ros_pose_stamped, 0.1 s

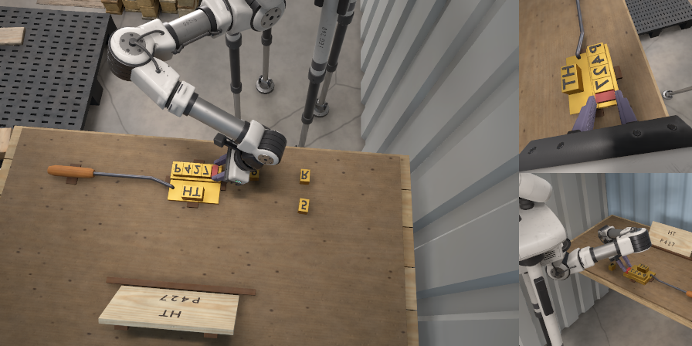R 617 62 837, 22 -57 -79, -93 -36 -1, 34. Base. Camera 923 332 1878, -31 -15 -94, -44 90 0
pose: {position: {x: 0.6173, y: 0.0618, z: 0.8373}, orientation: {x: 0.779, y: -0.538, z: 0.268, w: 0.180}}
gripper: {position: 0.0345}
base: {forward: 0.0000, left: 0.0000, turn_left: 0.000}

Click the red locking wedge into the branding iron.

pose: {position: {x: 0.6174, y: 0.0618, z: 0.8318}, orientation: {x: 0.780, y: -0.538, z: 0.265, w: 0.179}}
gripper: {position: 0.0245}
